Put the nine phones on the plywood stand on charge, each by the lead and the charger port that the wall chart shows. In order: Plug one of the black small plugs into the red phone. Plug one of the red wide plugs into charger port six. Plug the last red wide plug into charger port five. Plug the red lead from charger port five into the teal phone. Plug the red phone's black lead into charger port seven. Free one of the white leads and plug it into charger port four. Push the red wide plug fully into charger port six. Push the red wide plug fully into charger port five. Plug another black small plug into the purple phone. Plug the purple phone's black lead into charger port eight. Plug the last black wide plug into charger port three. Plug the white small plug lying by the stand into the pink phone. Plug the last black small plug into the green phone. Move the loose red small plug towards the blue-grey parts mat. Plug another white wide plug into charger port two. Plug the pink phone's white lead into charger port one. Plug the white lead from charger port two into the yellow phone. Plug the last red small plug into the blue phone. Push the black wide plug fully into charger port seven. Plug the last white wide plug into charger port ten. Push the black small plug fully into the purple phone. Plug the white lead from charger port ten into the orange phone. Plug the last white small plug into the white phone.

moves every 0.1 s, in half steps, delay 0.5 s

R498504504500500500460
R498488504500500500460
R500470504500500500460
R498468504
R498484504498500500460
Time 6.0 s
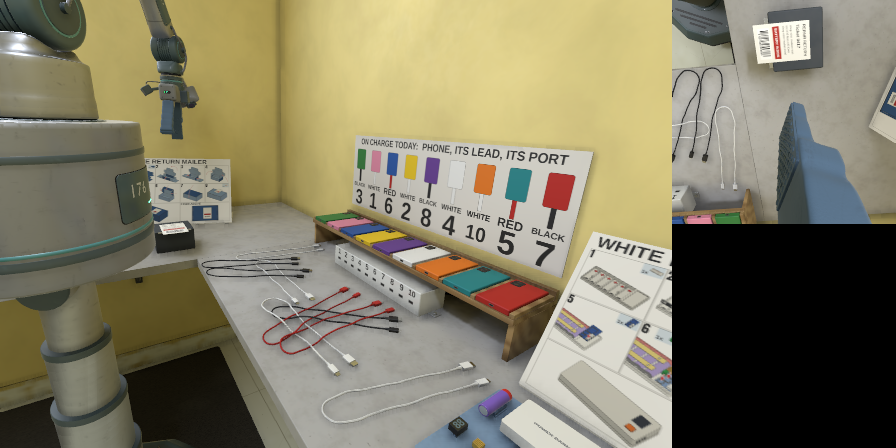C516 R368516524500600501482499598090e366380472

R498498506498500500480
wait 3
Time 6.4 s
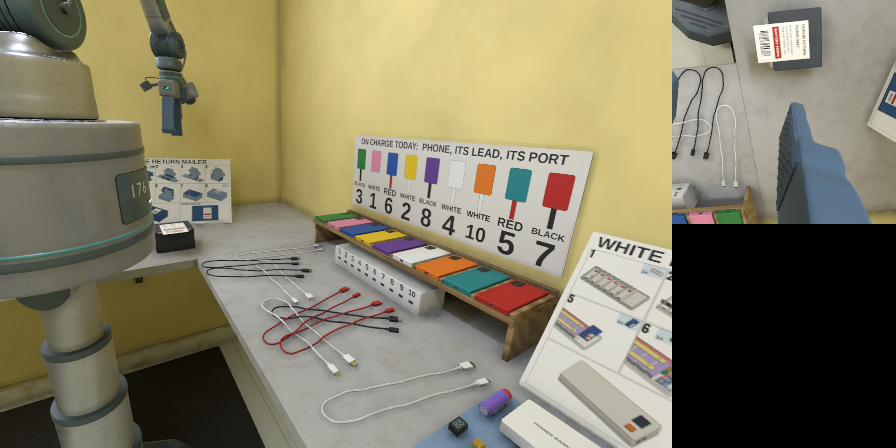C516 R368512523500600501482499598058e366379470

hold
hold
R498502508
R498504510
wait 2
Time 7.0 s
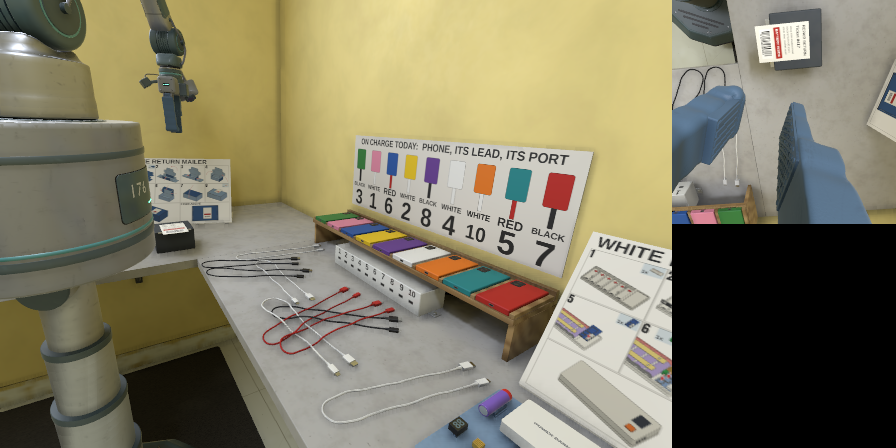C516 R367511523500600500482500598030e366378469

hold
hold
B501496500
B504490500
B506482500
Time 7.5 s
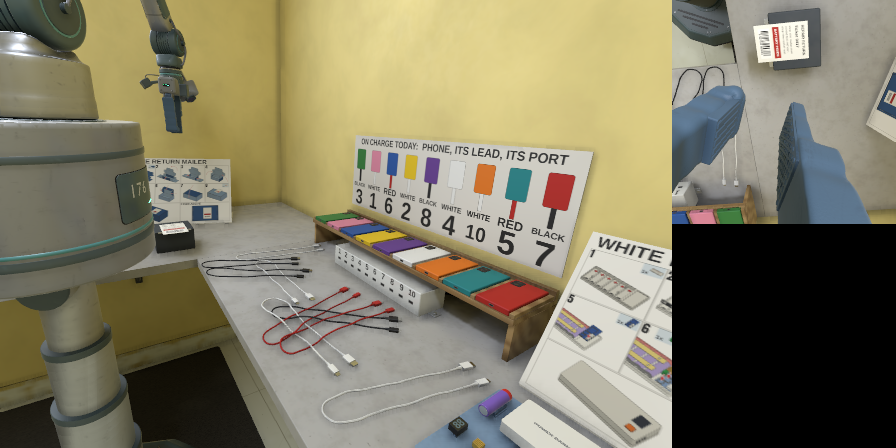C516 R367511524500600500482500598030e366379470

B508476500
B510470500
B513464500
B515458500
B517452500
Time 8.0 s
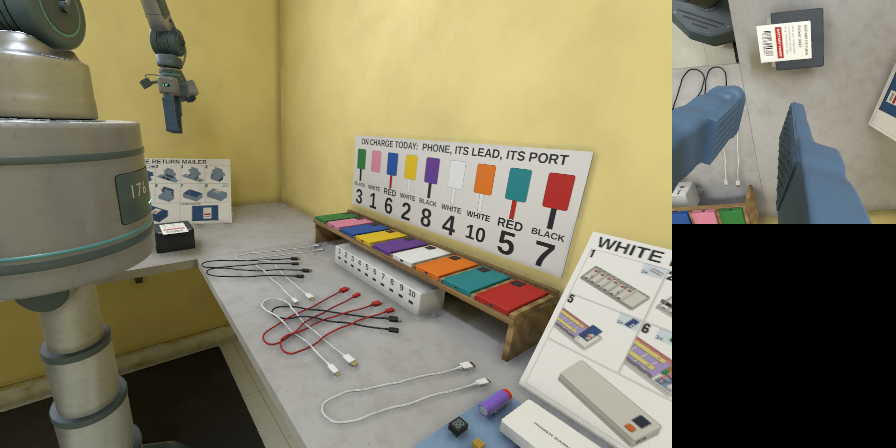C516 R368511522500600500482500598030e367378468

B519448500
B520443500
B521438501
B522434501
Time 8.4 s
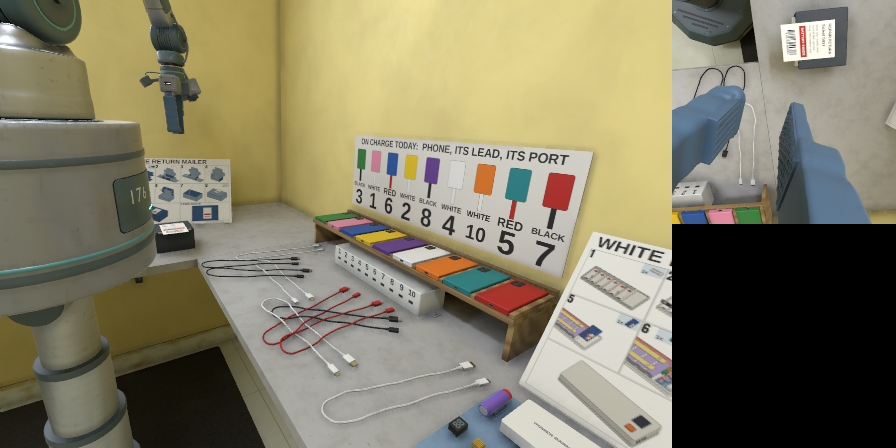C516 R376511510500600500482500598030e373378457

B524431502
B523431500
B524430499
B525428499
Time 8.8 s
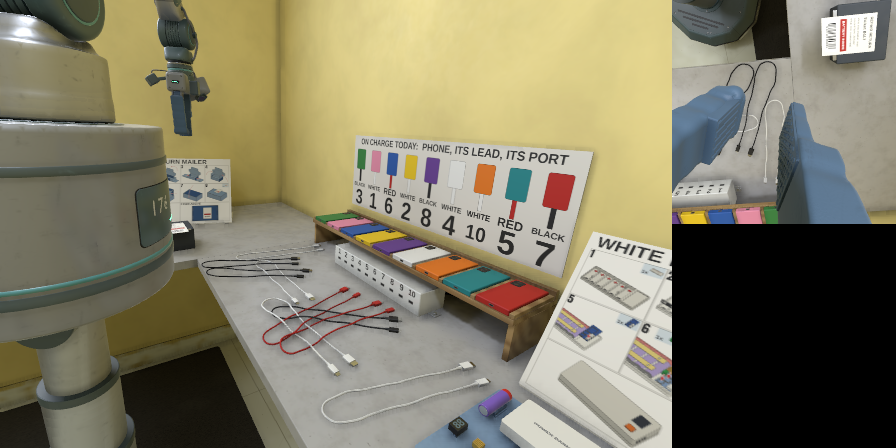C516 R388511490499600500482500598030e382375433

B525427500
B525428500
B524429500
B524431500
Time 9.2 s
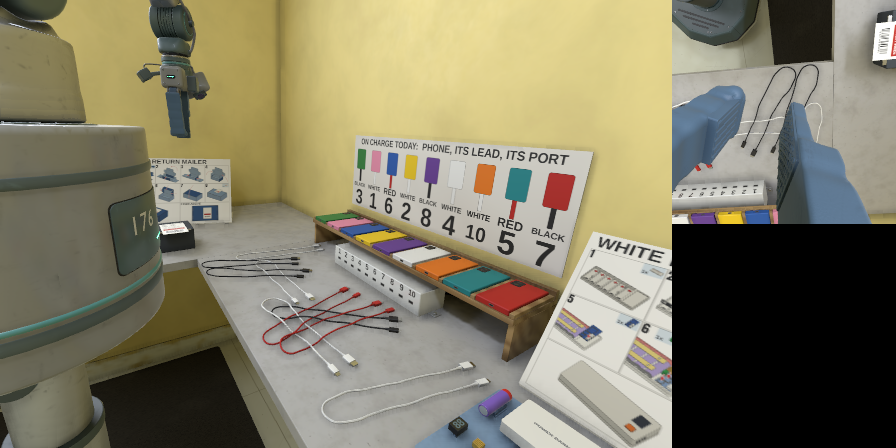C516 R400512465500600500481500598030e398374406

B523433500
B523435500
B521438500
B520443500
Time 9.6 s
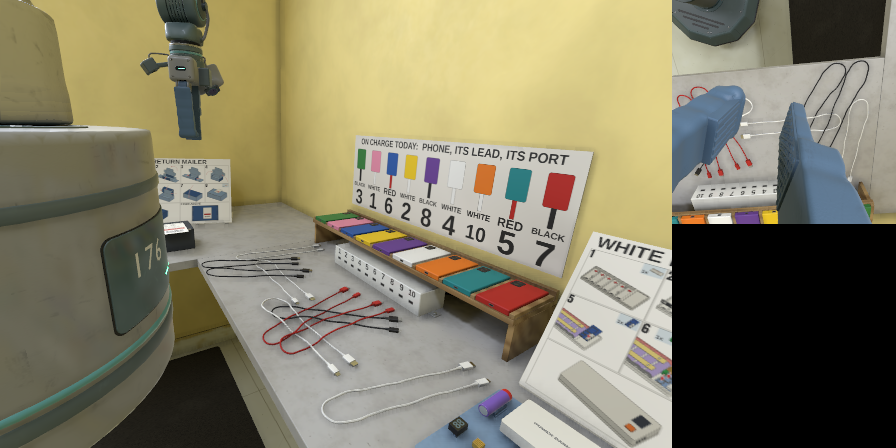C516 R417511436500600500482500598030e415374378

B518448500
B517452500
B515457500
B513463500
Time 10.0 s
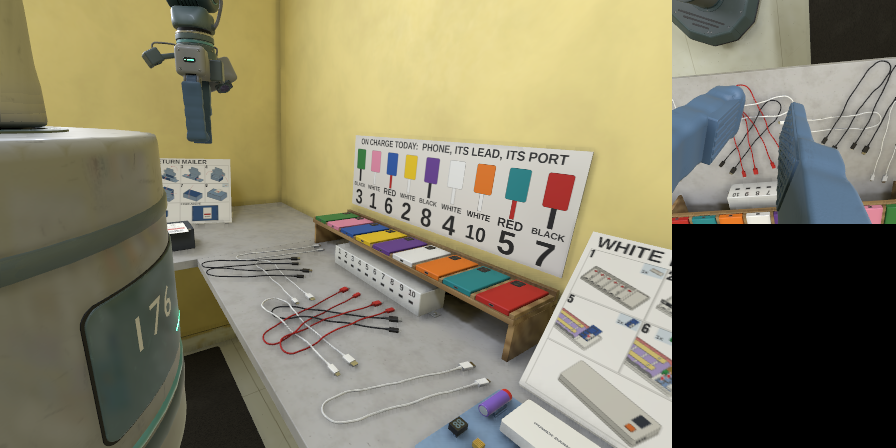C516 R431512411500600500482500598030e429374353

B510470500
B508476500
B506483500
B504489500
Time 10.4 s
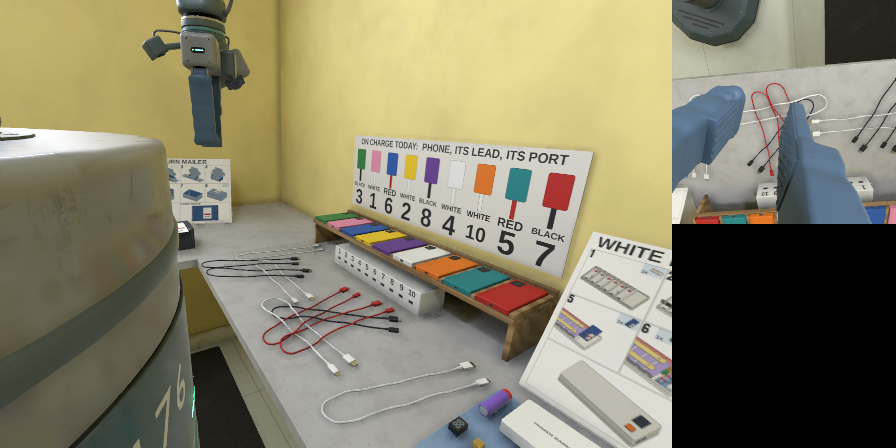C516 R442512391500600500481500598030e441374332

hold
hold
hold
hold
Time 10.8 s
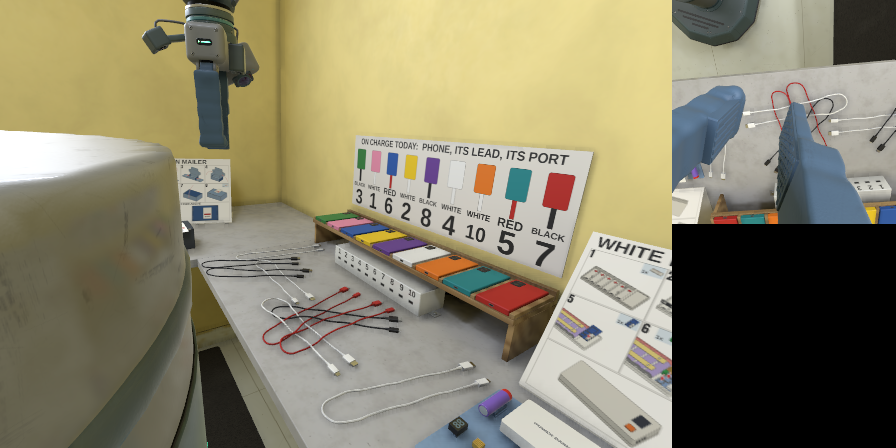C516 R448512380500600500482500598030e447375320

hold
hold
R498502498
R498510498e500514504
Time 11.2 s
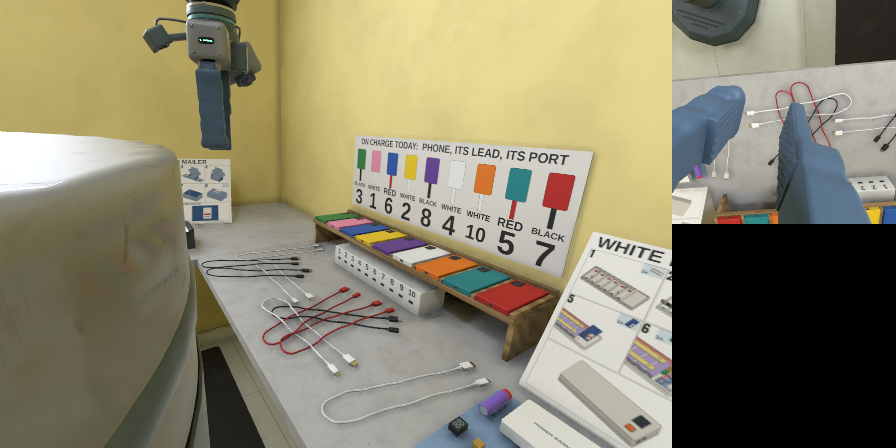C516 R449512379500600500482500598030e449375317

R498520498e500524502
R498526496e500532500
R498532498e500538500
R498540498e500544502
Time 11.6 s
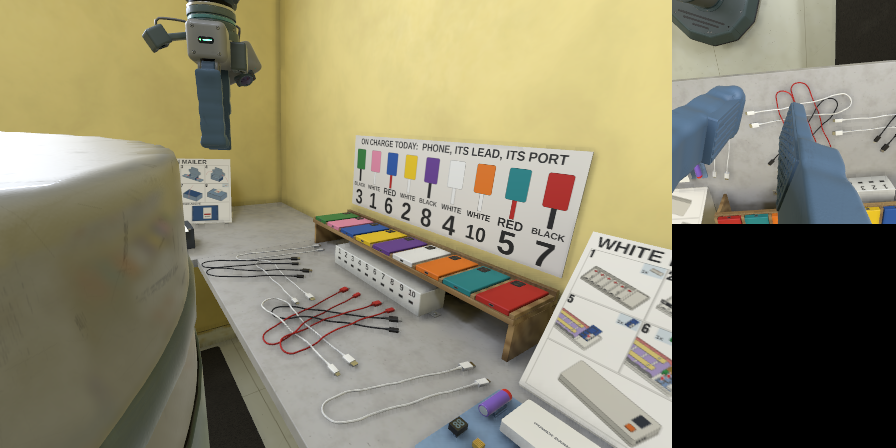C516 R450512379500600500482500598030e449374317

R498548498e500550506
R498554498e500552510
R498552496e500550508
R498544496e500546504
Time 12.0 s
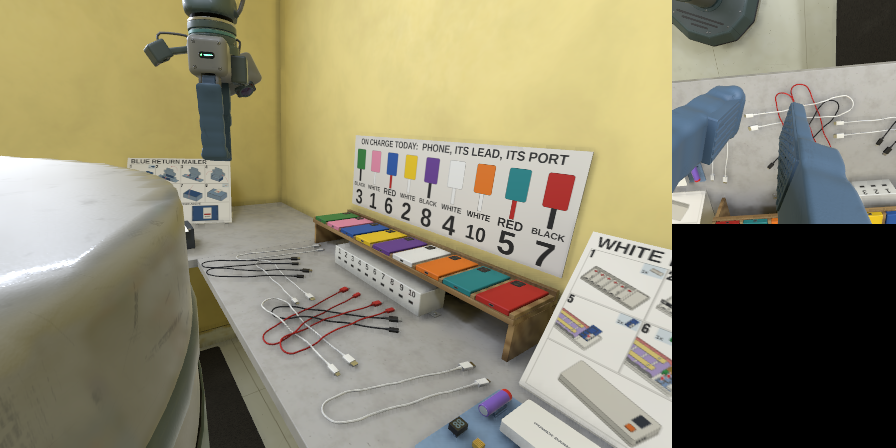C516 R449517379500600500481500598030e449378317

R498538498e500544502
R498538498e500544502
R498542498e500546504
R500540498e500544502
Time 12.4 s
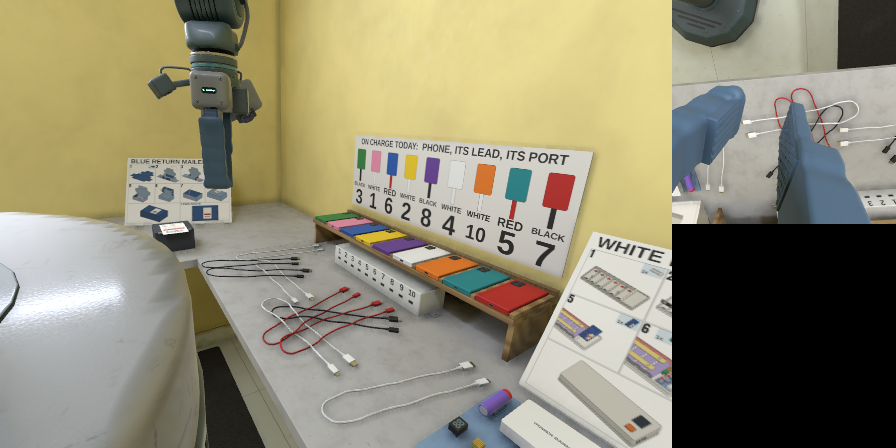C516 R449528379500600500482500598030e449388318

R500542498e500544504
R498540498e500544502
R498538498e500544500
R498540498e500546502
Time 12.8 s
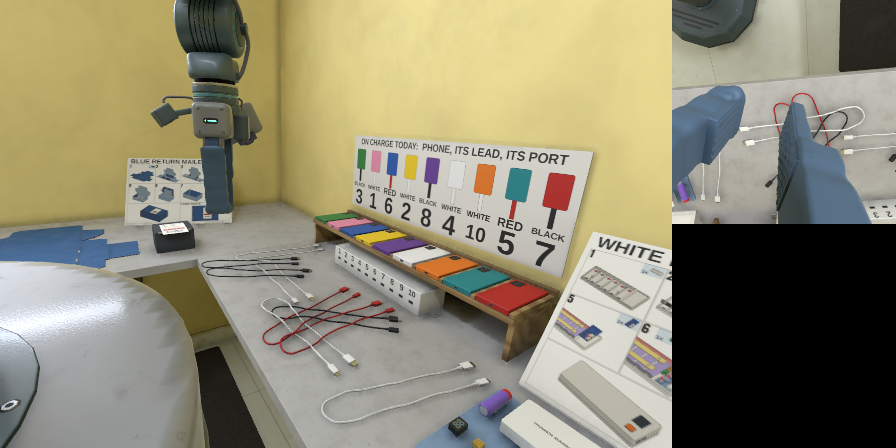C516 R449537379500600500482500598030e449397318

R498540498e500544502
R498540496e500544502
R498542498e500544502
R500542498e500546502
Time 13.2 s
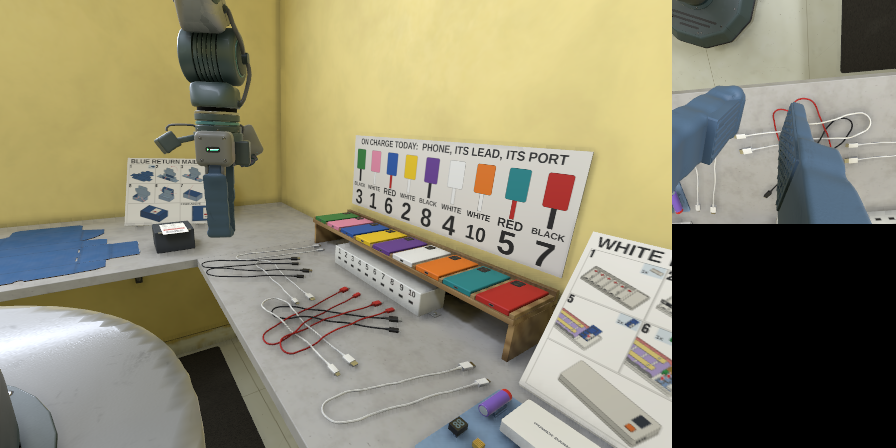C516 R449546379500600500481500598030e449406319

R500542498e500546502
R498538498e500544500
R498540496e500544502
R498540498e500544502
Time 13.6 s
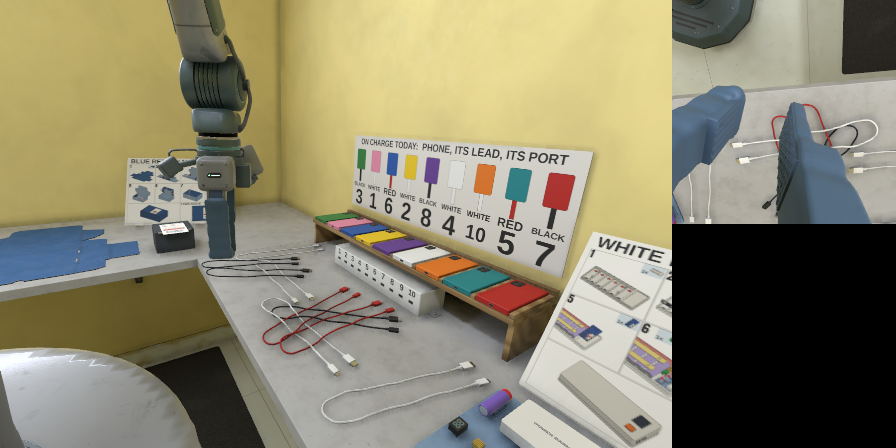C516 R449554379500600500482500598030e449415318

R498540498e500544502
R498540498e500544502
R498542498e500546504
R500540498e500546502
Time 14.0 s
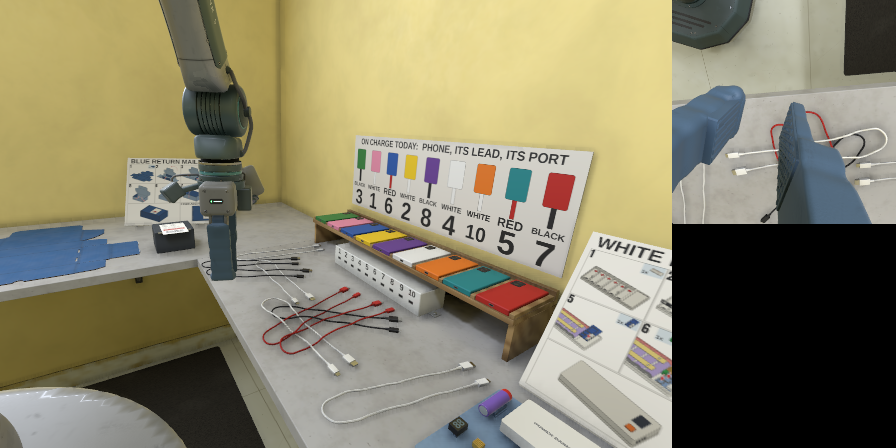C516 R449563379500600500481500598030e449424318

R500542498e500546502
R500540498e500544502
R498540498e500544502
R498540498e500544502
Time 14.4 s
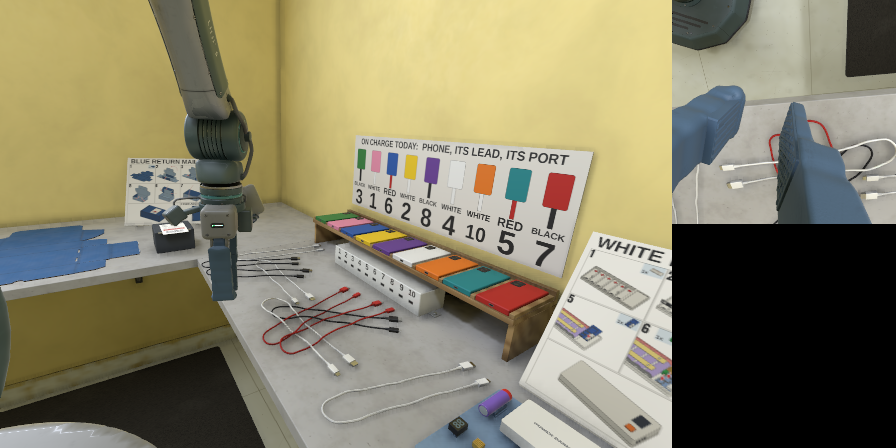C516 R449572379500600500482500598030e449433318

R498540496e500544502
R498534498e500542498
R498526498e500536494
R498516498e500526496
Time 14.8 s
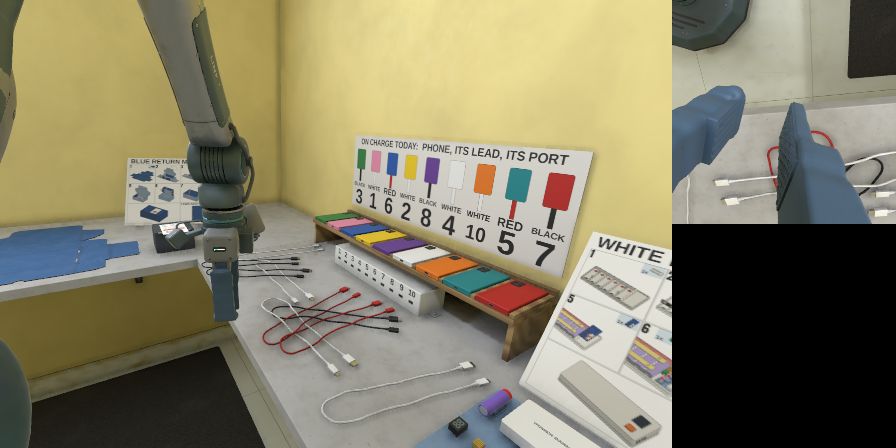C516 R449581379500600500481500598030e449442319

R500508498e500514500
hold
hold
hold
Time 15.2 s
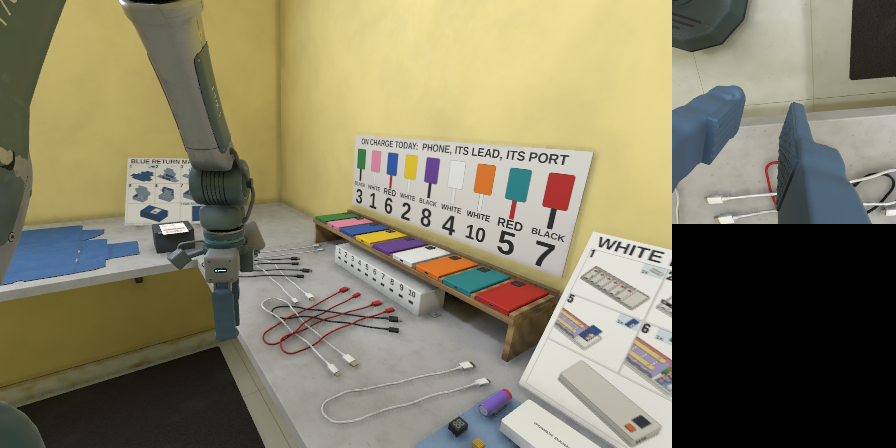C516 R449590379500600500482500598030e449451318

R516502505500488504510
R532502511500478510500
R538502512497470514500
R532500509497466516500
R526502507495464516500
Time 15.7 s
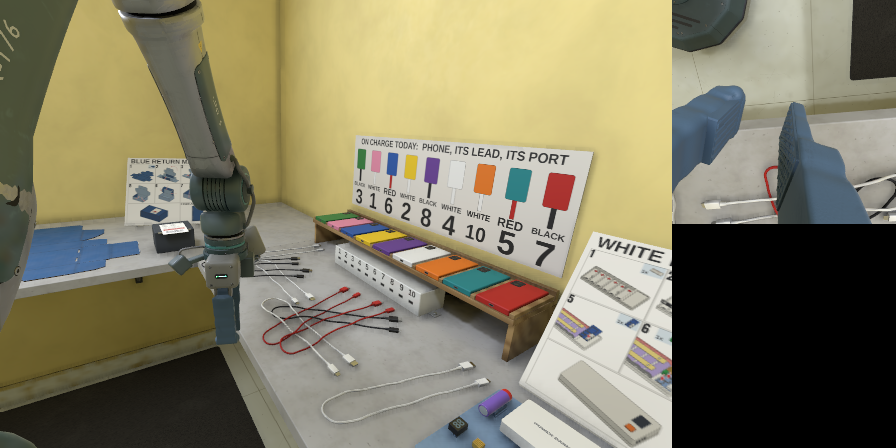C516 R449591379500600500481500598030e449454317

R526500509495466516500
R526500507493466514500
R528500507493466514500
R526502505491464514500
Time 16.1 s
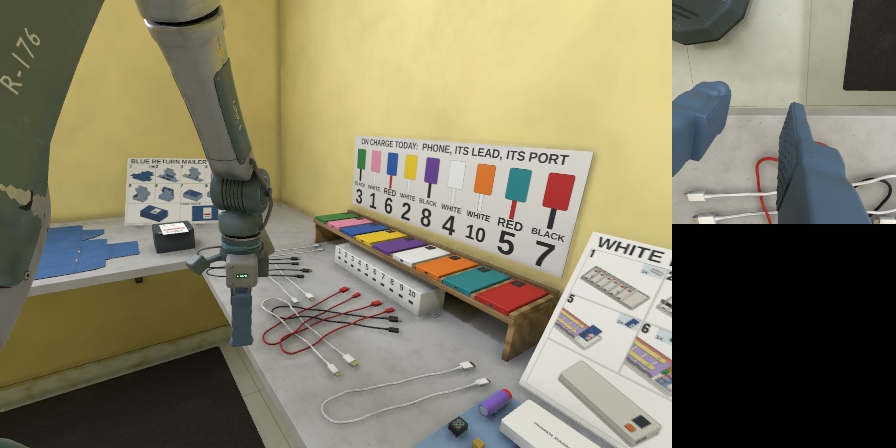C516 R455592381494600499469499595040e453456319

R528500505491464514500
R528500505489466512500
R528500505489466512500
R528500507490464510500
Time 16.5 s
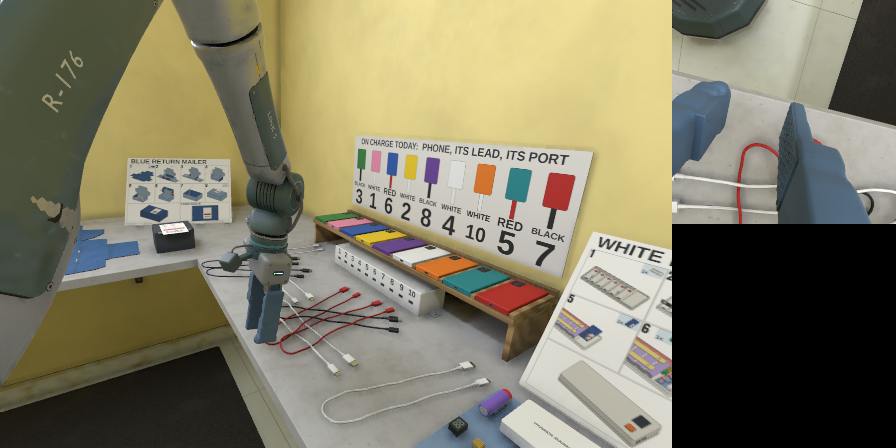C516 R460592383484598492446498584040e459459324

R528500505490464510500
R528500505488466509500
R528500505486466509500
R530500505486466507500
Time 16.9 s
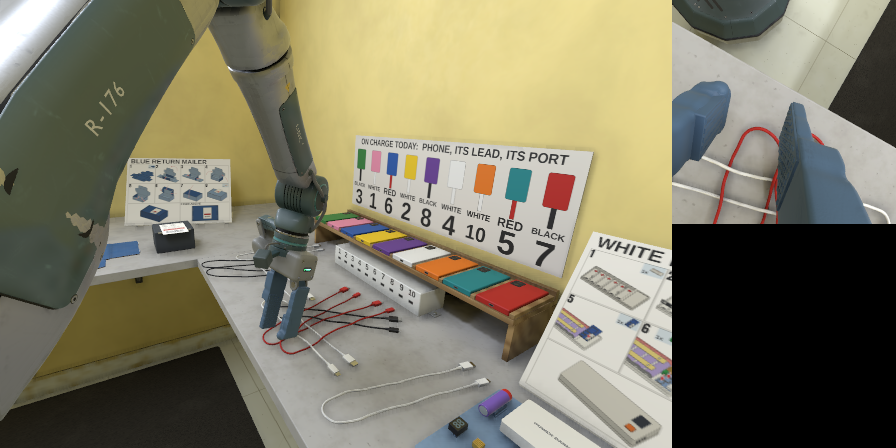C516 R466593385478596481427497568040e465465330

R530500505486466505500
R530500505486464505500
R530500507486464505500
R530500505486466503500
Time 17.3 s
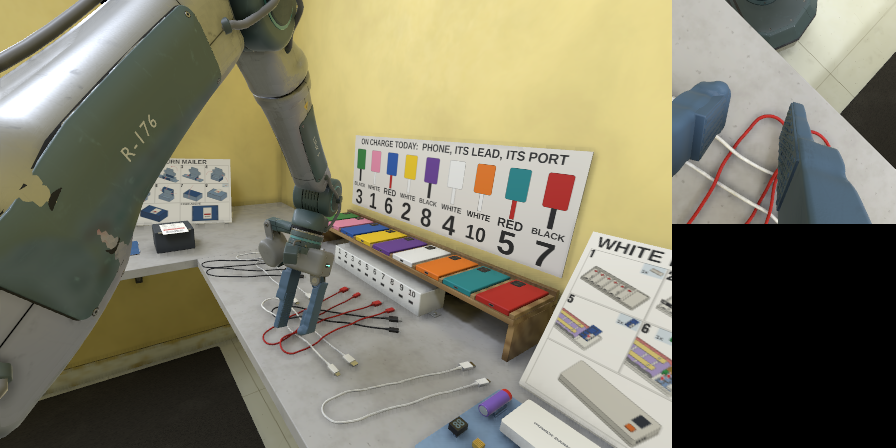C516 R472593386478592468412495547040e468473337

R532498505486466501500
R532498505484464501500
R532498507484464501500
R532500507484464499500
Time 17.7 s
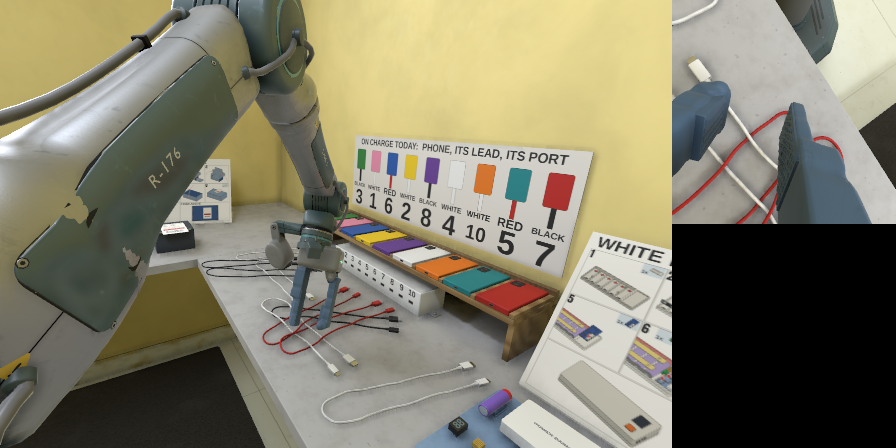C516 R479594388483587453403494524040e470482344

R532498507484464499500
R532498507484464497500
R532498507486466497500
R532498507486466495500
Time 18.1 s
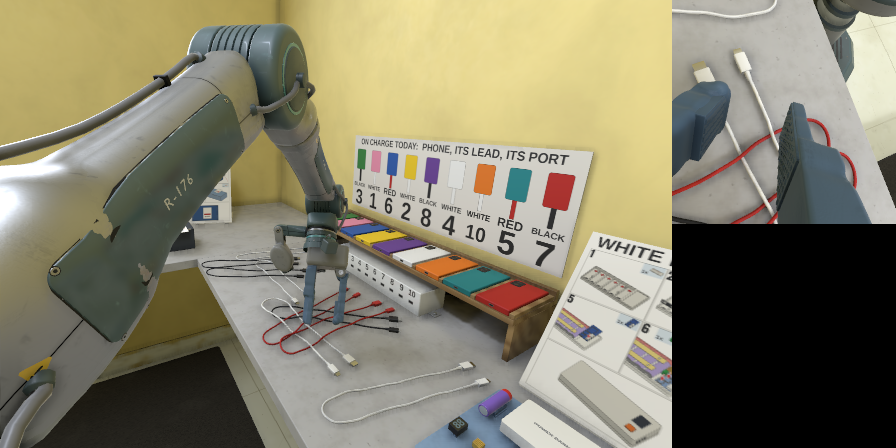C516 R486594390495581442400493500040e470491349

R534498507484464495500
R532498507484464493500
R532498509486464493500
R534498509486464491500
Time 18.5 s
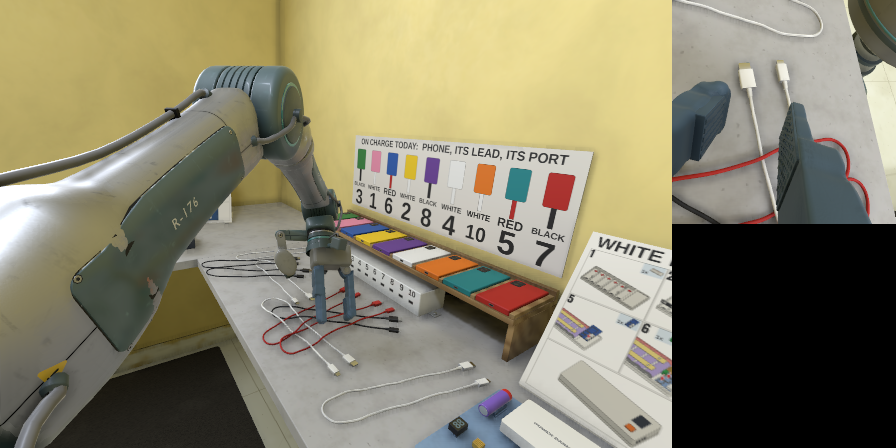C516 R493594392511574433404492475040e468499354

R534498511486464491500
R532498511488464491500
R532498511488464489500
R534498511488464489500
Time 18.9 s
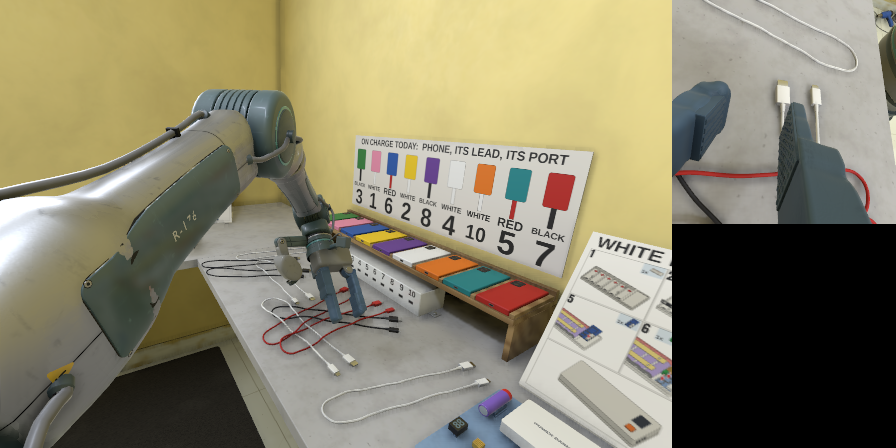C516 R500594394530566431412491453040e466505357

R532498511490464490500
R532498511491464488500
R532498511491462488500
R531500513493464488500
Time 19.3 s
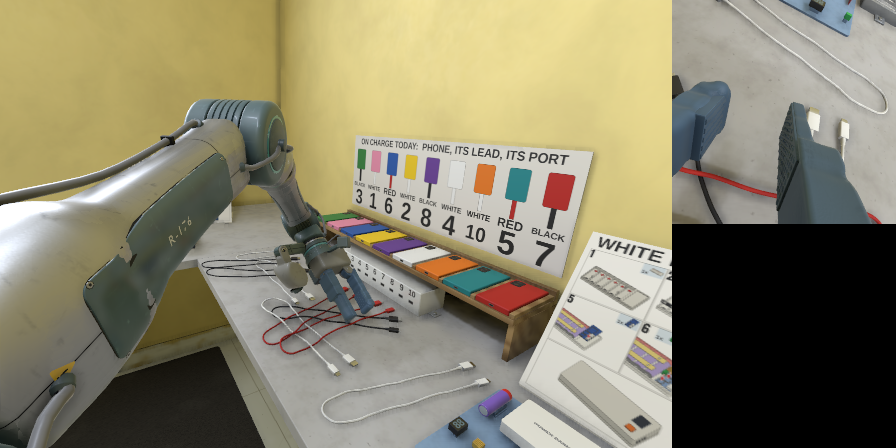C516 R507595397550558436427489433040e463507358

R532500511493464488500
R530504511493464486500
R530508509495464486500
R528514507496470490500
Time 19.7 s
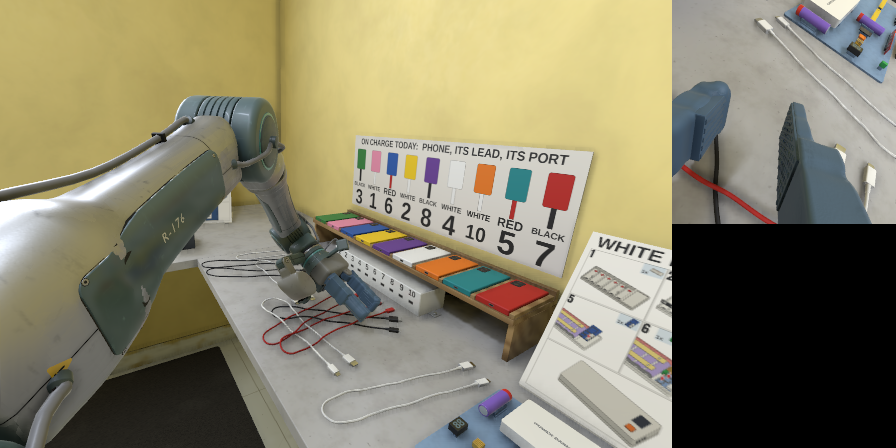C516 R514595400570548447445489417040e460506359

R526518503496476492500
R514514499
R504504498500496498500
R498498498
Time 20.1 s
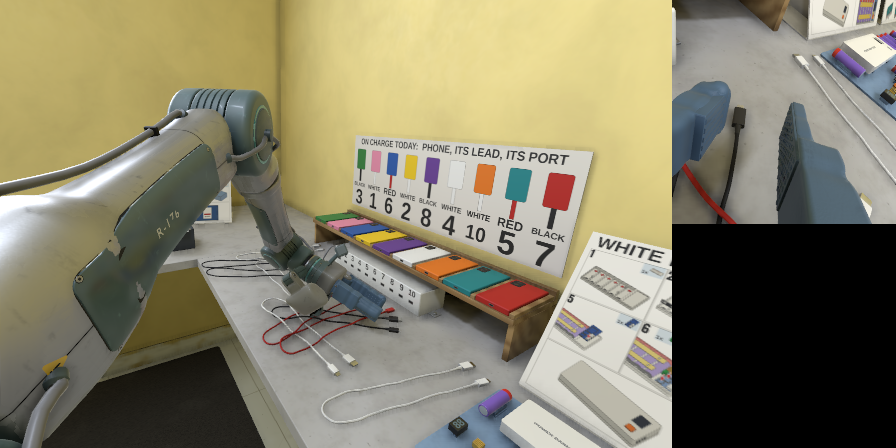C516 R521596403585538465467487406040e459504358

hold
hold
hold
R500496496
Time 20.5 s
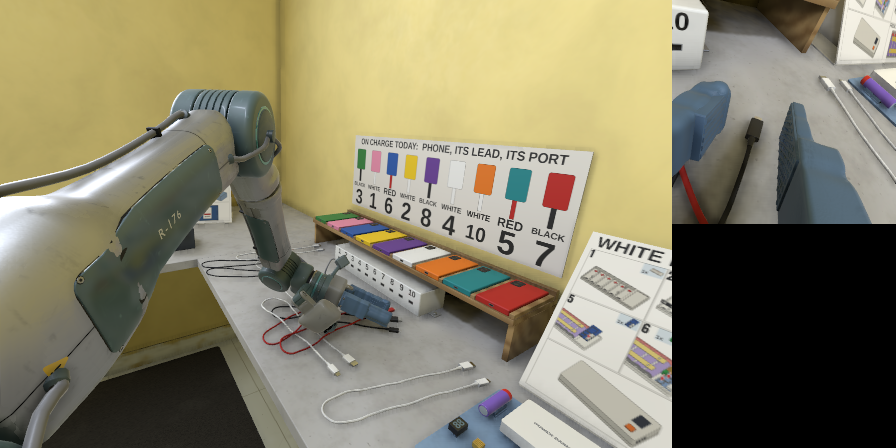C516 R526599404592532479482486403040e459505358

R500492492
R500492490
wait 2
R502498500500500500477
R522506505
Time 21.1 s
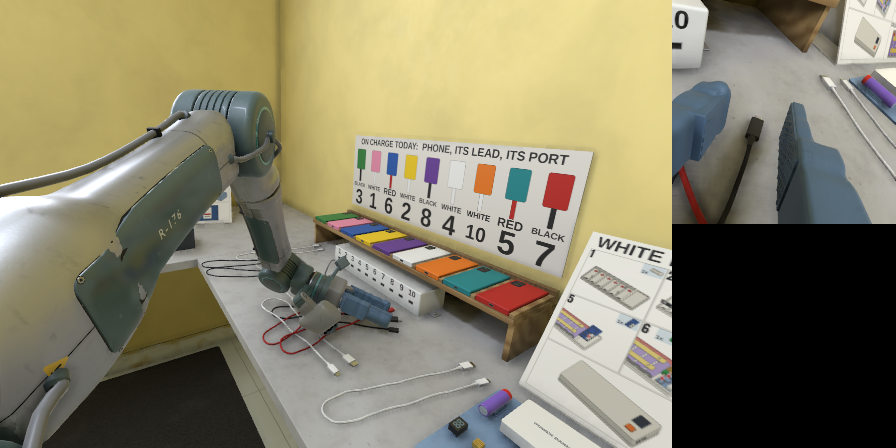C516 R526599404592532479482487402040e459505358

R540514510502502498500
R532520507
R510516502
R498510498
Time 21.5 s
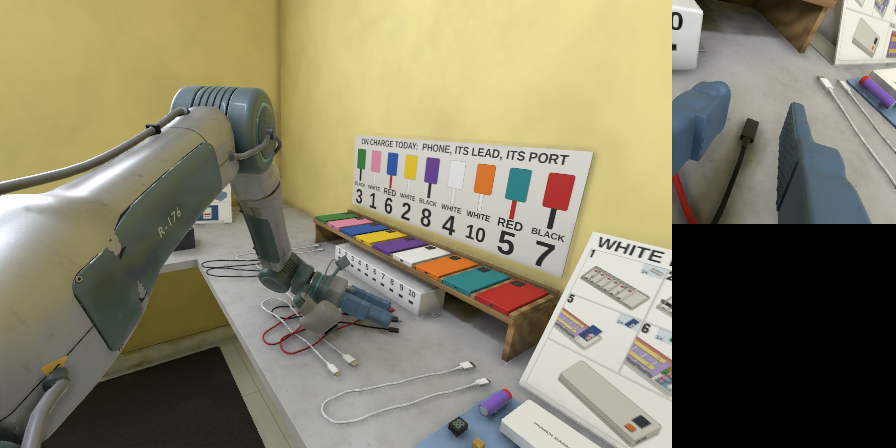C516 R526599403592532479482487402040e460504358

R498506498
R500506500
R500506500
hold
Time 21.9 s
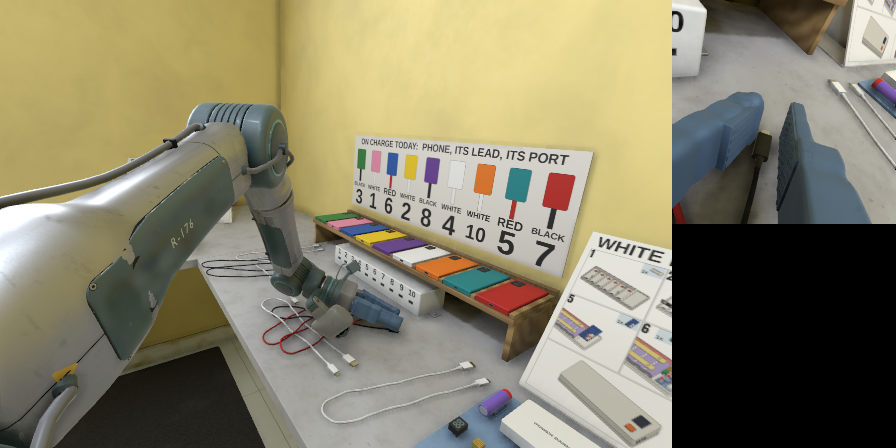C516 R532603405592532478481487403017e463508359

hold
R500504498498500502497
R500504500498500502493
hold
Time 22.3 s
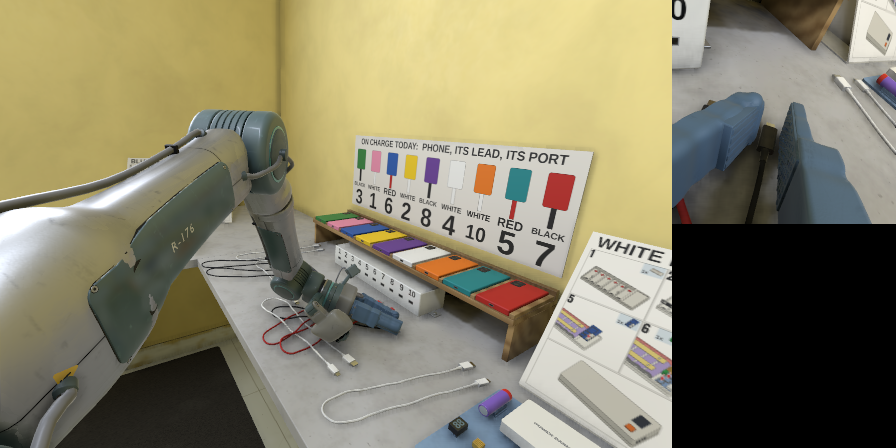C516 R532604405592532478481488403016e463510359

R498502498500500500500
R498496498
R498488498
R498476498
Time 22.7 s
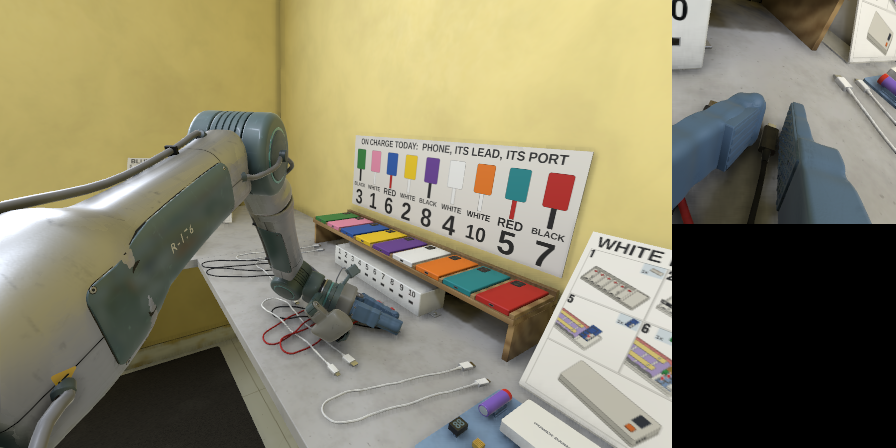C516 R532605406592532478481488403011e463511360

R498470498
R498478498
hold
hold
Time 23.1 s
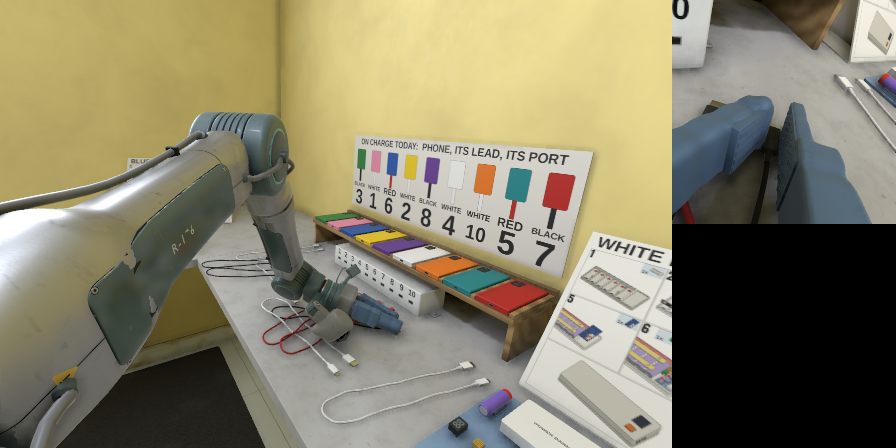C516 R532605406592532478481487403010e464511360

R506474492500494500497
R517452487500486500500
R529444479502476498500
R533456477502468498500
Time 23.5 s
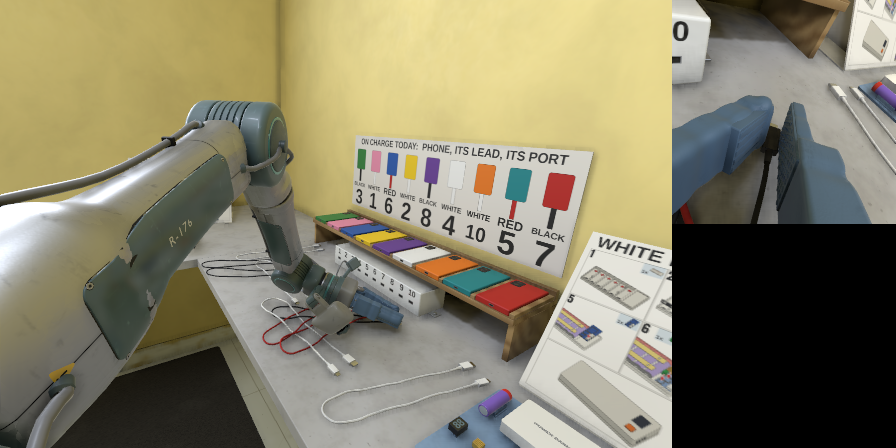C516 R532601406592532478481487403010e463508359

R537462476500464500500
R537464476500466500500
R537464474500466500500
R537466476500466500500
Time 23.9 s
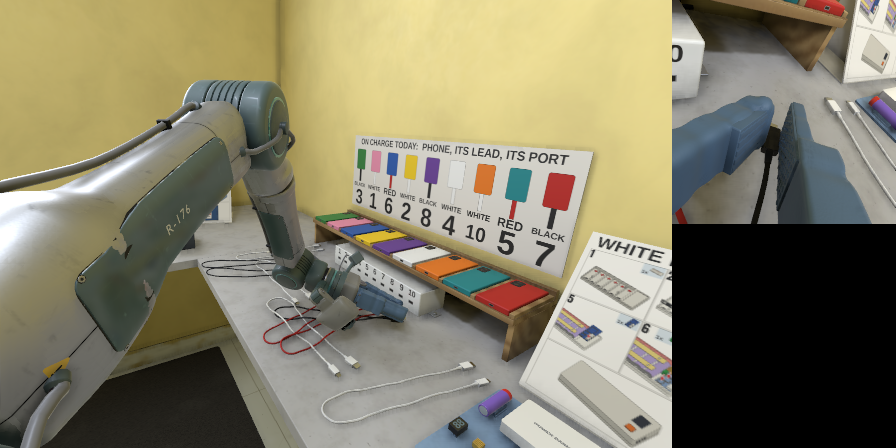C516 R535595404594532484488487402010e464502356

R539466476500464500500
R541468480502464500500
R545470488502464500500
R546474496500466500500
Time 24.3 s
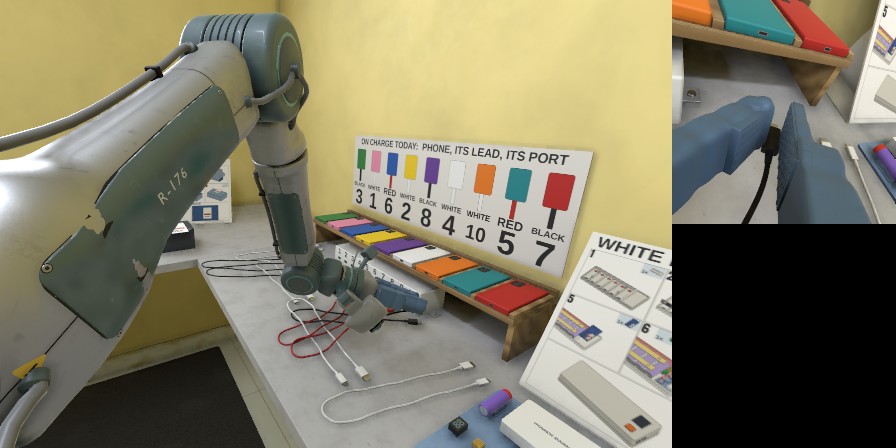C516 R543588400595531508513488402010e469487348

R544482506500474500500
R537490514500482500500
R521496513
hold
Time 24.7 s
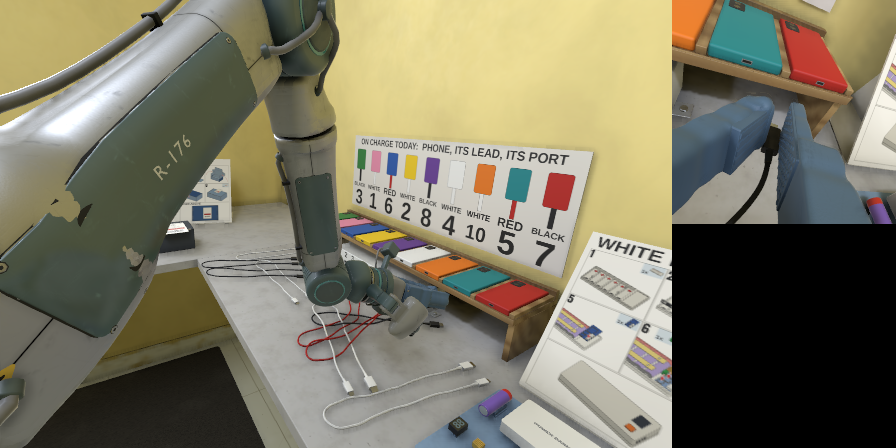C516 R551581395589531532537488408010e477477337

hold
hold
hold
hold
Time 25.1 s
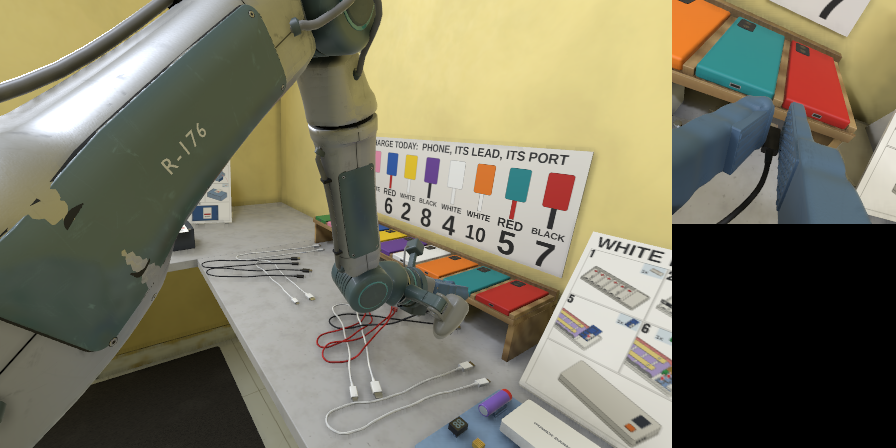C516 R560579397583532547552488415010e485473330

R522492507510498492500
R543488516519498485500
R557490518523498483500
R555486520523498481500
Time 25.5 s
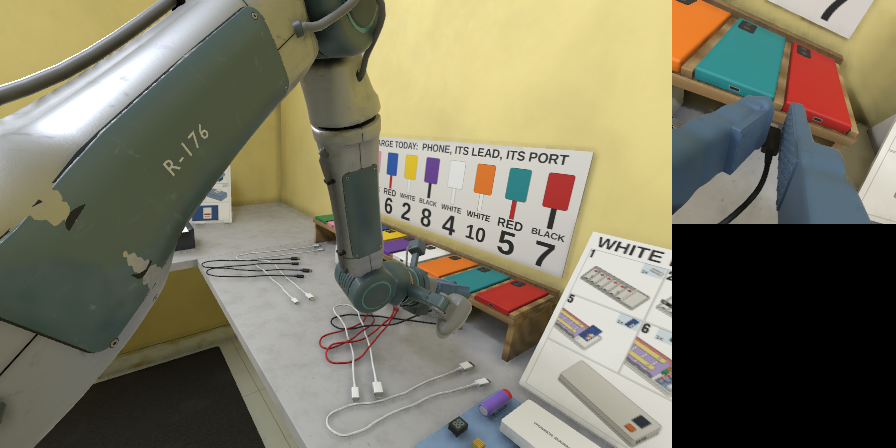C516 R560579398583531547552488416010e486474330

R553484518523498481500
R561484523523500481500
R504502500498500502500
hold
